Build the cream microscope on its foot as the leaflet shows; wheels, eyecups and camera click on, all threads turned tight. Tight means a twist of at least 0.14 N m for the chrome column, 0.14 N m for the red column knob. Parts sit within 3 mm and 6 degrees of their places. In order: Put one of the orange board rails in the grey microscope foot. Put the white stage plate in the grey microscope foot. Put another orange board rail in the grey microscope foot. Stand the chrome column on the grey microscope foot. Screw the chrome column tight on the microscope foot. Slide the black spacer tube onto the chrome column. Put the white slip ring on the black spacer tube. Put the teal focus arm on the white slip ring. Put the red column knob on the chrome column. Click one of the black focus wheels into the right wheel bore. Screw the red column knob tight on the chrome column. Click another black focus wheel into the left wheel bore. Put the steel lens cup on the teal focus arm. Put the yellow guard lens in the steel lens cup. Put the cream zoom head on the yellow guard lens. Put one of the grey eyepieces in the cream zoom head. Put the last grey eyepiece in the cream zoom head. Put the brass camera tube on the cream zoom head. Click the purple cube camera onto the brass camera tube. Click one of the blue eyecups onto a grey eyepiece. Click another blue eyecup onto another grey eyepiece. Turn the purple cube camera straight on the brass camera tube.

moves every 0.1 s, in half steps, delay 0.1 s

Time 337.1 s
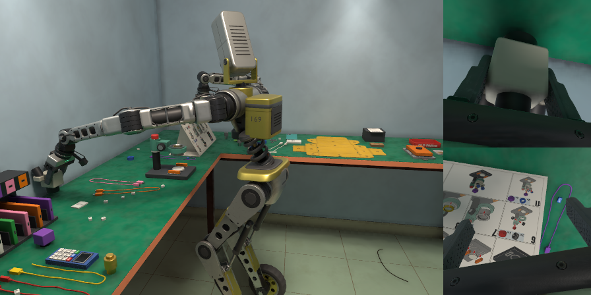C515 R477578718494598518503518402110e550534726 L327618564452587514472500404058e421553535

R554500619513546514500
R553502621512546516500
R553510621511546518500
R552520618512546519500
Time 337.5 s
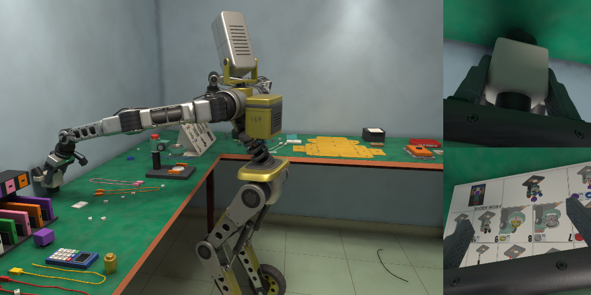C515 R488579744491595528467524409110e564540724 L327618564452587514472500404058e421553535

R551534612511548520500
R548548609510548522500
R544562604509546524500
R541574597510544527500
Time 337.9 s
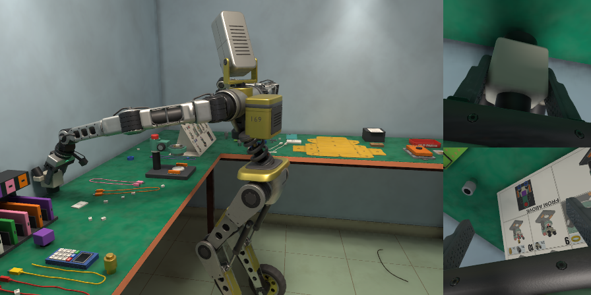C515 R499589768488591539434522428110e573544721 L327618564452587514472500404058e421553535

R537584588510544527500
R535590583510542527500
R533592579507540527500
R530588575506538529500
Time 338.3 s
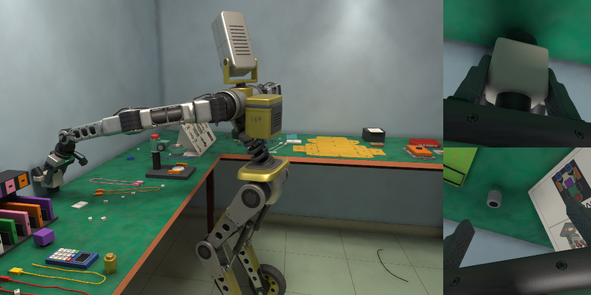C515 R507608786485586549412511454110e574546721 L327618564452587514472500404058e421553535

R522572561505530524500
R515552541504520516500
R507526520503510511500
R501508505
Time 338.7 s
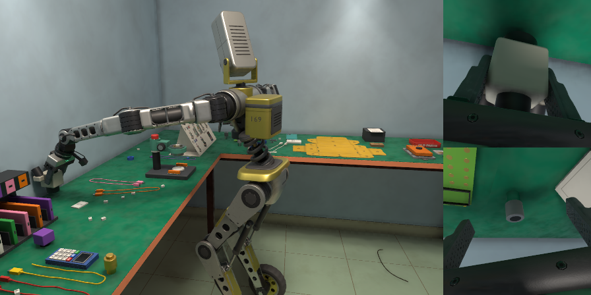C515 R511619796483582554405500470110e571547722 L327618564452587514472500404058e421553535

hold
R498502499
hold
hold
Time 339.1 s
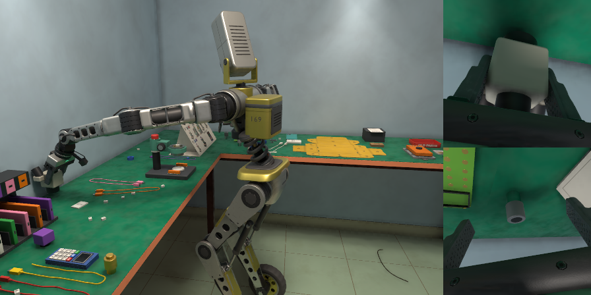C515 R511619796482582555405500470110e571548722 L327618564452587514472500404058e421553535

L499494502
L499492502
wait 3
R494498538500500500460
R490502570500500500460
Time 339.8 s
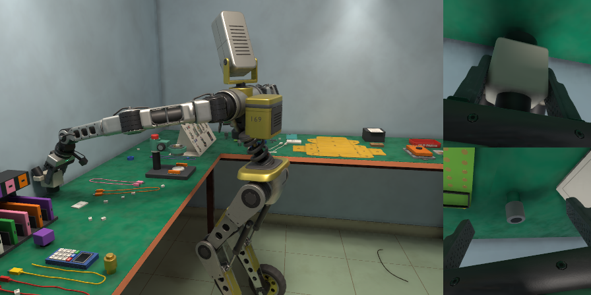C515 R511619797482582554405500470107e569548723 L327617564452587514472501404058e421553535

R490518566500500500460
R495534541500500500475
R500538521
R500534507
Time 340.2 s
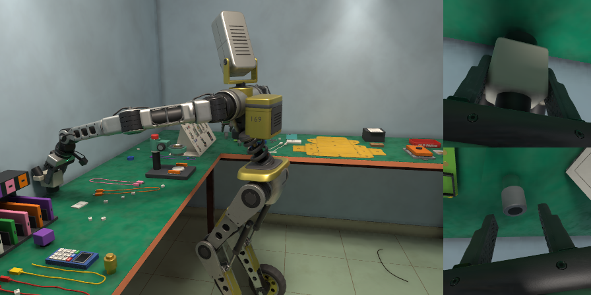C515 R509624809482582554405500470045e557551726 L327617564452587514472500404058e421553535

R502520501
hold
hold
R500500500500500500460
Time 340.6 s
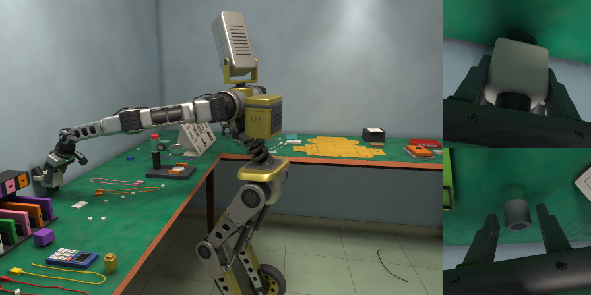C515 R509627809482582554405500470045e556552726 L327617564452587514473500404058e421553535

R500500500500500500460
R500500500500500500460
R500500500500500500490
R500500500500500500490
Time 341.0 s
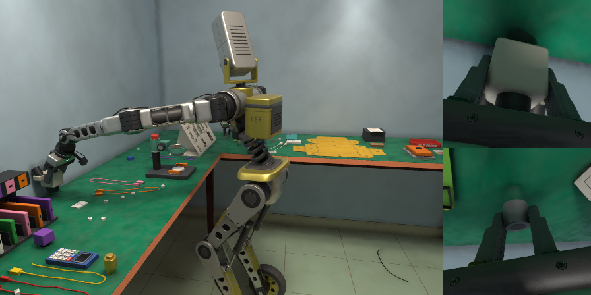C515 R509627809483582555405500470027e556552726 L327617564452587514473500404058e421553535

R500500500500500500490
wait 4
R500476500 L519474511489518498500
R500456500 L538448522480534495500
R504464500 L554426531474548492500
R502486501 L563418532470556487500
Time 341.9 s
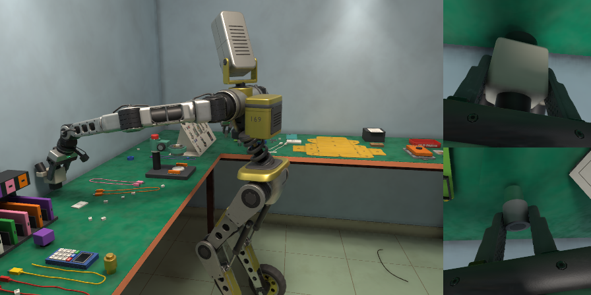C515 R509621809483582555405500470027e559550725 L332611567457589513457492410058e422547531

L567414536471560486500
R500500500 L567414536473560487500
L570416536476562486500e501456503
L571420537478564485500e500456507
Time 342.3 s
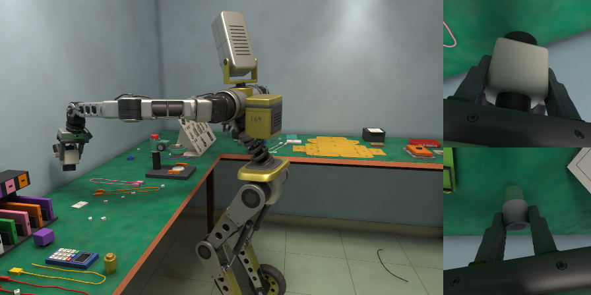C515 R509621809483582554405500470027e559550725 L346594574472596509422483440058e422538530

L574428540481564485500e500460512
L577436542482564483500
L581444544485564482500
L586454547489566482500
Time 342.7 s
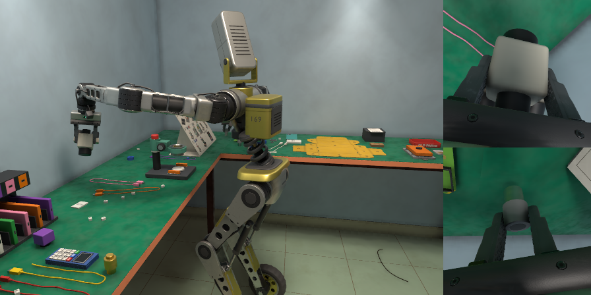C515 R509621809483582554405500470027e559550725 L362580583487599505402488485058e423531533

L590464548492566482500
L594472550493566480500
L596482553496566479500e496490523
L598488554499566478500e497488526
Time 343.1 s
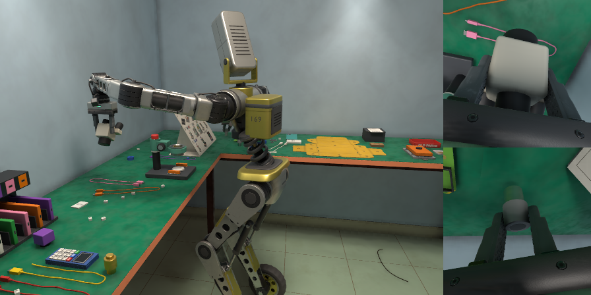C515 R509621809483582554405500470027e559550725 L381574593503600501406502533058e422528536

L601492554501564478500e493498528
L602494555502564476500e493502533
L602496555505564475500e492504537
L601496556508564474500e493506540
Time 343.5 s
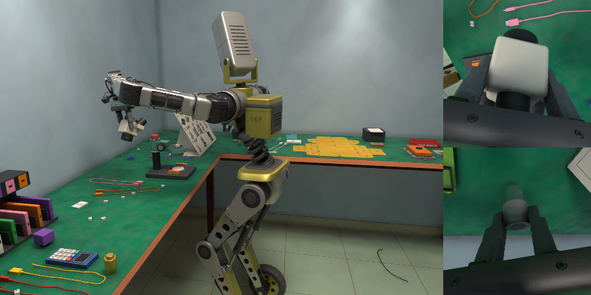C515 R509621809483582554405500470027e559550725 L402573605518598497433515572058e421528543

L600494555512564475500e493508540
L598496554513562473500e494512543
L594496550516560472500e494518547
L585498545518560473500e496520544
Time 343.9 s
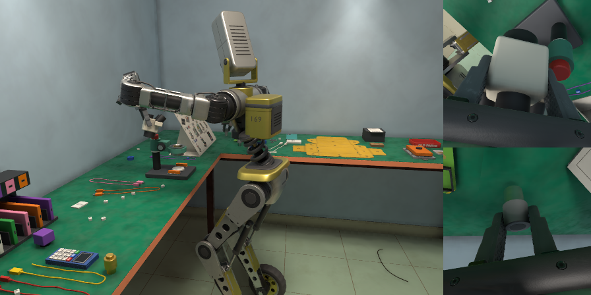C515 R509621809483582554405500470027e559550725 L423573617534594493476516596058e419531552

L575498539520558473500e496522546
L567502536520552473500e498522543
L557522533514534480500
L548542528508516491500
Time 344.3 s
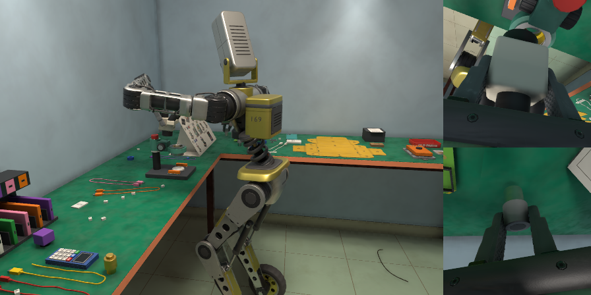C515 R509621809483582554405500470027e559550725 L438574625547588490518502598058e419536561

L528552516
L509546505
L500526500
L499506497498500499500
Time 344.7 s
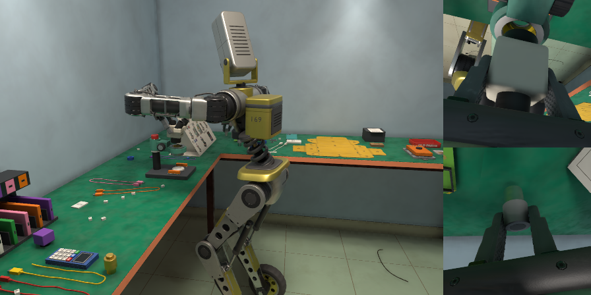C515 R509621809483582554405500470027e559550725 L443585629548587490522500598058e418542562

hold
L500496500
L500496500499500497500
hold
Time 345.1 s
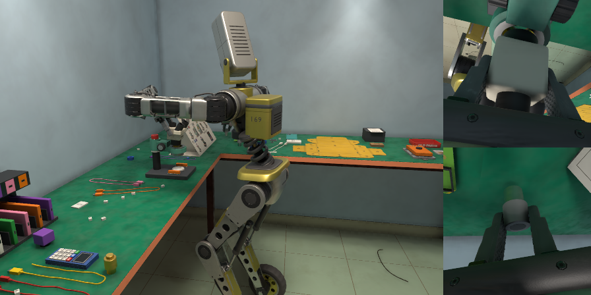C515 R509621809483582554405500470027e559550725 L443585628548587489522500598058e418542562

L501498498499500495500
L501502498497500489500
L503504499498500487500
L503506499
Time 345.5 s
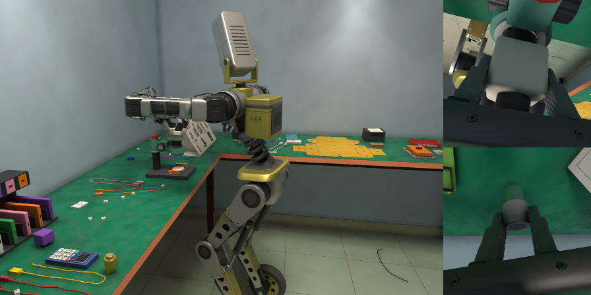C515 R509621809483582554405500470027e559550725 L443586628553584488522500598058e418544563

L500508500499500497500e500502500
L500508500e500500500
L500506500
hold
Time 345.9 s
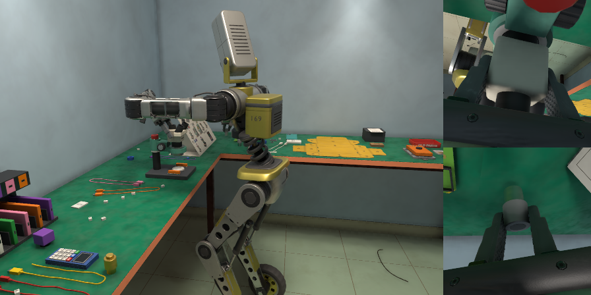C515 R509621809483582554405500470027e559549725 L444589628554583488522500598058e418544563

hold
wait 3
L501496498
hold
hold
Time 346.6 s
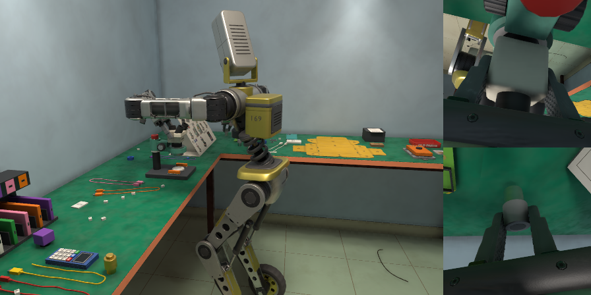C515 R509621809483582554405500470027e559549725 L444589628554583488522500598058e418545563

hold
L500506500
L500514500
L500516500
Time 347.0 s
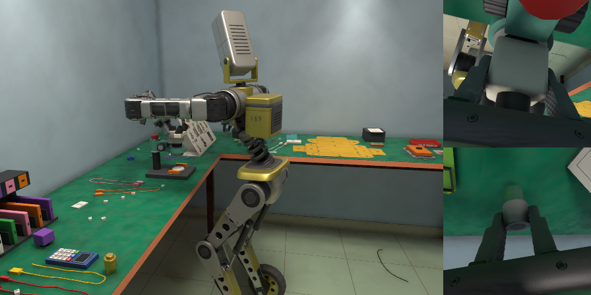C515 R509621809483582554405500470027e559549725 L444591628554583488522500598058e418546563

L500512500
L500510500
L500506500
hold
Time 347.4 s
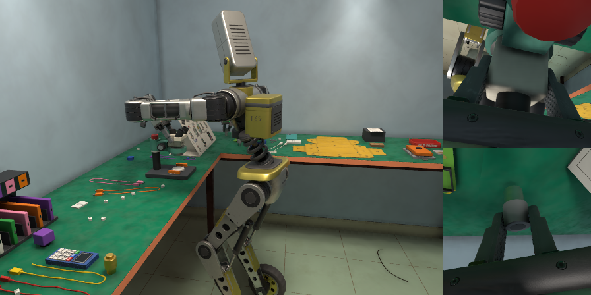C515 R509621809483582554405500470027e559549725 L444593628554583488522500598058e418547563

L498500499
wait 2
R500500500 L500504500500500500512
hold
L500502500
